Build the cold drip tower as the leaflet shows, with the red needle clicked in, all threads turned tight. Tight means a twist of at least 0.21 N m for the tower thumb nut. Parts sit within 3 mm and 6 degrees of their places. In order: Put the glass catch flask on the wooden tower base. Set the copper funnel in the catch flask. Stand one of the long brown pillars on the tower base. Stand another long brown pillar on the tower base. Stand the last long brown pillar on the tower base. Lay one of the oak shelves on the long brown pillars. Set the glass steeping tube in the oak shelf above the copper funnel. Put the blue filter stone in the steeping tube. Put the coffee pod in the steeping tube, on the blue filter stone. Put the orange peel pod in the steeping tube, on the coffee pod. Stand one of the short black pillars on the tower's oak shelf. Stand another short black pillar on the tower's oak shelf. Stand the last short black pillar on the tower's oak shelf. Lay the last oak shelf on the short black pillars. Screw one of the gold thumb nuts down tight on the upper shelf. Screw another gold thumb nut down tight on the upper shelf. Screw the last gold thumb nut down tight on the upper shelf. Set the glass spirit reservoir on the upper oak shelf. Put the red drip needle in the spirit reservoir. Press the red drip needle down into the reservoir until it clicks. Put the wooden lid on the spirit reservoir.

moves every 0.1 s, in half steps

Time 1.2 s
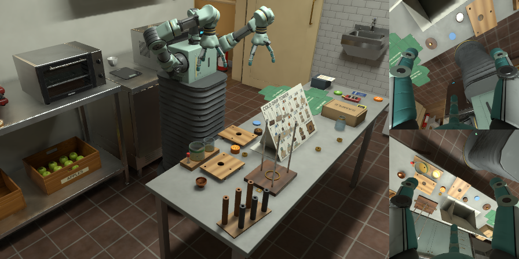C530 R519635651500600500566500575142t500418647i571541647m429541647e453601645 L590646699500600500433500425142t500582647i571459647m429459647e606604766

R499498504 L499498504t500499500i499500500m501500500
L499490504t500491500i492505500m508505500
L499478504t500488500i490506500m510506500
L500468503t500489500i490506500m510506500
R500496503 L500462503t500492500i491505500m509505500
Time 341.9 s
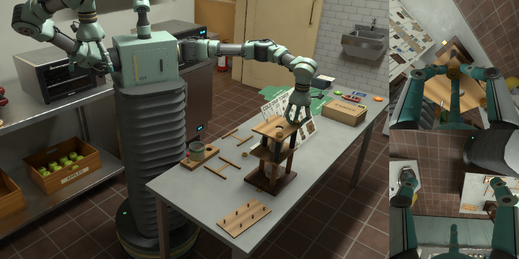C530 R412595536500600500593500538142t500418647i571541647m429541647e350560560 L610671565500600500561500421027t500522645i518486646m481492645e581612630

L500496500498506499500t500482491i477519484m525511485
L499496502498510499500t500469480i462525466m539520467
L500496500500518500500t500468477i459527458m541522460
L502496501500534500500i460527459m541520461
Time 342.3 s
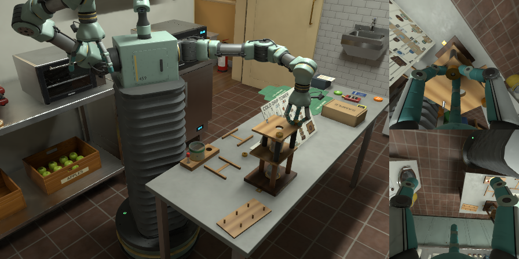C530 R412595536500600500593500538142t500418647i571541647m429541647e350560560 L610671565500600500556500417021t500517643i513484644m483497643e581612630

L502494501500554500500t500470479i462530460m541517463
L500494503498584499500i466533462m543513463
L497492503498604499500i469535463
L497492503498584499500i471537463m545509463
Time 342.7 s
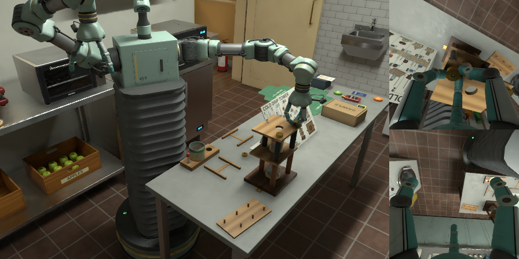C530 R412595536500600500593500538142t500418647i571541647m429541647e350560560 L610672565500600500513500401021t500517643i508481643m481501643e581611630

L497492503498550499500
Li471538463m545508463
hold
Li471539462m546507463
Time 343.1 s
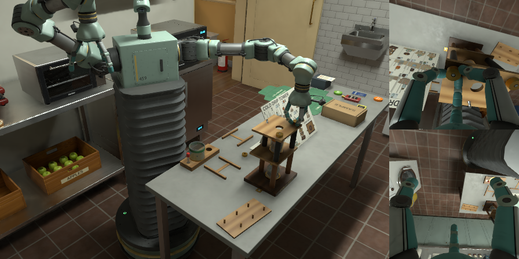C530 R412595536500600500593500538142t500418647i571541647m429541647e350560560 L610671565500600499499499400021t500517643i509482643m482500643e581610631

hold
L500492503501518498500t499470479i471539460m546506462
L502494501501548498500
L502494501500578500500t499470479i470539460
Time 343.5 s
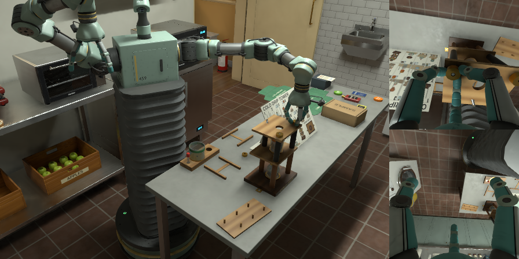C530 R412595536500600500593500538142t500418647i571541647m429541647e350560560 L610671565500600500484500401021t500518643i513484644m483497643e581610630

L504494501498596499500
L506494502498584499500
L507494501498554499500
hold
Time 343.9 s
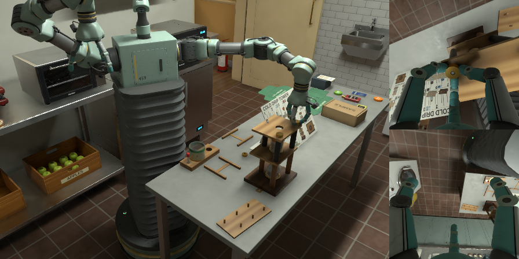C530 R411595536500600500593500538142t500418647i571541647m429541647e350560560 L609671566500600500445500416021t500518643i520489645m488492643e581609631

Lt499470479i461533458m541512463
L510494495498504499500t500469479i455524459m535522464
hold
hold
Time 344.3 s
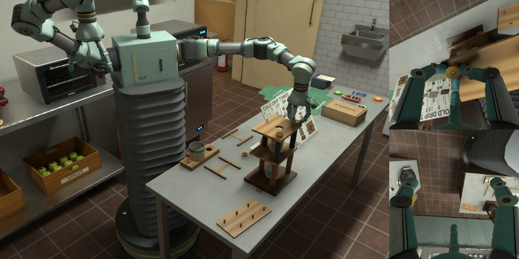C530 R412595536500600500593500538142t500418647i571541647m429541647e350560559 L610671566500600500443500418021t500518643i515485645m485497643e581609631

L508494497498498499500t500475485i466523473m531515475
L504494498498492499500t500491496i491512494m516501493
L502492501500474500500t500501500i510504502m504495500
L500494503500452500500t500502500i512504502m504494500
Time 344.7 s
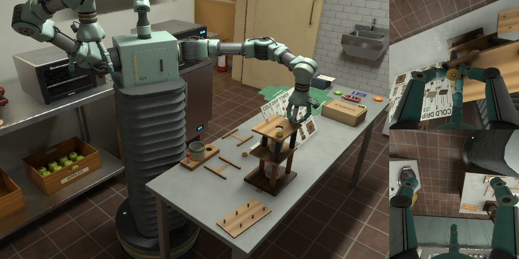C530 R412595536500600500593500538142t500418647i571541647m429541647e350560560 L610671565500600500450500413025t500520644i514482645m479500644e581609630

L502496501500426500500
L503498500500406500500i505504501
L503498500500392500500m506499499
L502498501500388500500i501502500m508499498
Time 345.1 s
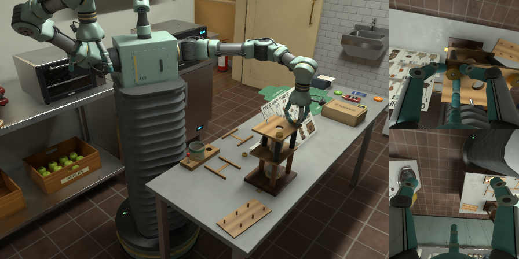C530 R412595536500600500593500538142t500418647i571541647m429541647e350560560 L610671565500600500500500400028t500520643i521487646m479494645e581610630

L502498501500386500500m510499497
L502500501500392500500t500499500m511499497
L503500503500422500500t500498500m511502496
L503500503500456500500m511504495
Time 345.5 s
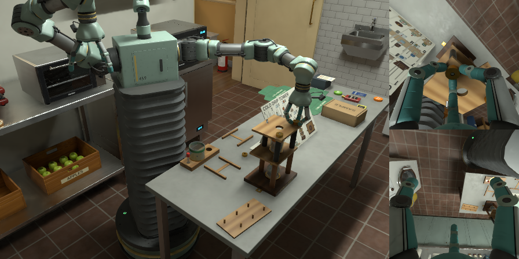C530 R412595536500600500593500538142t500418647i571541647m429541647e350560560 L610671565500600499552500415027t500519643i522488646m484487645e581611630

Li499500500m510507495
Lt500498500m510507495
Li498500500m510508495
Lm511509494
Lt500492497i482510491m515514491
L503498505498502499500t500478487i466520475m530522476
